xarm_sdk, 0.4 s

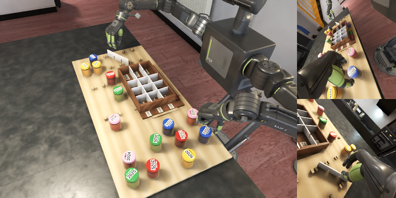R 474 -415 113, 8 4 -100, 88 46 9, 13, tips 15 32 124, 24 61 126, 6 61 125, -10 41 66, -21 39 60. L 327 273 114, 0 1 -100, -27 96 0, 39, tips 15 -10 124, 15 -84 125, 6 -44 74, -10 -40 66, -21 -39 60. Base. Camera 741 654 759, -29 -65 -70, -92 40 0
right.set_servo_cartesian([473.6, -414.5, 112.8, 174.9, -0.2, 117.8])
right.set_gripper_position(118)
right.move_thumb(15.1, 32.5, 124.4)
right.move_index(23.7, 60.7, 125.6)
right.move_middle(6.2, 61.0, 125.4)
right.move_ring(-9.6, 40.5, 65.7)
right.move_little(-21.4, 39.3, 59.6)
left.set_servo_cartesian([327.1, 273.3, 114.1, 179.7, 0.3, -164.1])
left.set_gripper_position(346)
left.move_thumb(14.9, -9.5, 124.4)
left.move_index(15.0, -83.5, 125.4)
left.move_middle(6.2, -43.6, 74.2)
left.move_ring(-9.8, -40.3, 66.0)
left.move_little(-21.3, -38.9, 60.0)
base.move(0.0, 0.0, 0.0)

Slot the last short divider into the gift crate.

right.set_servo_cartesian([473.3, -411.3, 108.9, 175.0, -0.2, 118.3])
right.set_gripper_position(120)
right.move_thumb(15.2, 31.8, 124.6)
right.move_index(24.1, 61.4, 125.5)
right.move_middle(6.2, 61.2, 125.5)
right.move_ring(-9.7, 40.3, 64.8)
right.move_little(-21.3, 39.3, 59.0)
left.set_servo_cartesian([327.1, 273.2, 114.1, 179.8, 0.3, -164.1])
left.set_gripper_position(347)
left.move_thumb(15.0, -9.4, 124.4)
left.move_index(15.0, -83.7, 125.4)
left.move_middle(6.2, -42.9, 74.0)
left.move_ring(-9.3, -40.3, 66.1)
left.move_little(-21.0, -39.7, 59.3)
base.move(-0.1, 0.1, 0.0)
